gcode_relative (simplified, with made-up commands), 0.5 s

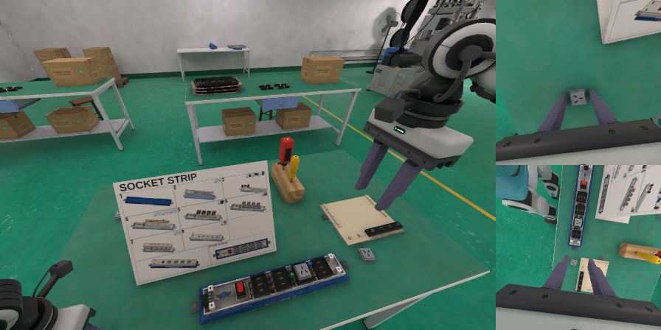R 350 -340 1107, 0 0 -100, 100 0 0, 48. L 314 313 816, 0 0 -100, -5 -100 0, 56. Base. Camera 154 -21 1391, 77 -19 -61, -24 -97 0

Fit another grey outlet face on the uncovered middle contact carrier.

T2 G91 G1 X0.0 Y0.8 Z0.0 A0.2 B0.0 C0.0 S26.7
